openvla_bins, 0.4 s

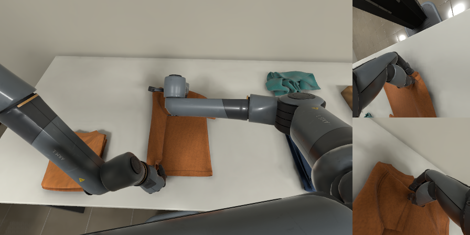R 6 -82 792, 0 56 83, 27 -80 54, 0, tips 17 45 121, 24 58 125, 6 57 125, -13 53 121. L -84 187 611, 1 -18 98, -50 -85 -15, 0, tips 13 -42 123, 24 -51 125, 6 -54 126, -13 -49 121. Base. Head -9 56. Camera 1440, 0 -56 -83

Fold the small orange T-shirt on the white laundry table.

128 127 127 128 128 128 38 127 117 131 129 135 129 128 134 129 128 133 128 130 131 123 128 128 128 24 128 141 131 129 118 130 128 121 129 127 123 128 128 128 128 128 128
